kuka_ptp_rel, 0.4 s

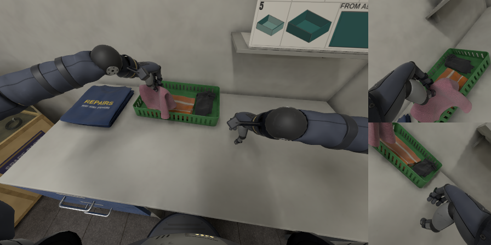R joints 89 65 -91 142 50 -78 82, 427 -193 512, 3 5 -100, 100 0 3, 47, tips 15 15 124, 21 78 125, 4 78 125, -12 79 122, -28 80 109. L joints 94 48 -85 107 68 -50 34, 601 107 608, 23 -15 -96, -80 53 -27, 3, tips 13 -32 124, 21 -49 125, 4 -50 127, -13 -49 123, -27 -49 110. Torso joints 629. Base. Head 0 49. Camera 128 0 920, 66 0 -75, 0 -100 0

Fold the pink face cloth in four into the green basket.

R: PTP_REL {A1 0.40, A2 0.00, A3 0.27, A4 0.03, A5 0.62, A6 -0.21, A7 -0.15}
R: GRIP(47.2)
L: PTP_REL {A1 -1.59, A2 -5.87, A3 -0.53, A4 -6.54, A5 -13.03, A6 1.09, A7 11.98}
L: GRIP(0.0)
SET_torso({t1 -2.8})
